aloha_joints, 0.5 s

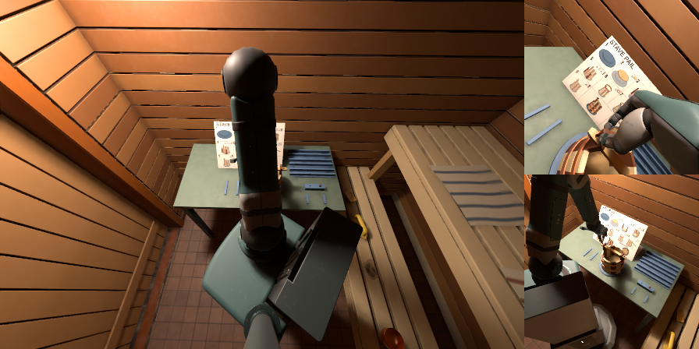R joints 48 26 138 -17 -2, 346 -302 1032, -6 4 -100, 68 -73 -7, 3, tips 15 32 124, 17 55 126, 6 45 63. Torso joints 807. Base. Head -55 56. Camera -20 115 1746, 32 -46 -83, -82 -57 0
[0.846, 0.456, 2.408, -0.303, -0.029, 0.03, 0.015, 0.032, 0.124, 0.017, 0.055, 0.126, 0.006, 0.045, 0.063, 0.807, 0.000, 0.000, 0.000, -0.965, 0.981]

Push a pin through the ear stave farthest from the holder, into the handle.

[0.849, 0.484, 2.398, -0.321, -0.032, 0.00, 0.017, 0.042, 0.121, 0.018, 0.046, 0.123, 0.006, 0.045, 0.063, 0.807, 0.000, 0.000, 0.000, -0.964, 0.981]
